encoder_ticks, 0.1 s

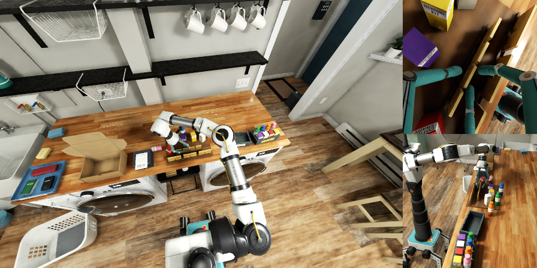R joints 110 2 -113 64 -77 99 54, 565 12 1093, 2 -40 -92, -100 -5 0, 31, tips 0 -22 199, 19 11 200, -19 11 200. Torso joints 418. Camera 60 -16 1935, 58 -11 -80, -18 -98 0
3301,2066,767,2780,1176,3173,2658,31,0,-22,199,19,11,200,-19,11,200,418

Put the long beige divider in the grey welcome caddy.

3297,2066,766,2781,1174,3169,2659,31,0,-22,199,19,11,199,-19,11,199,418
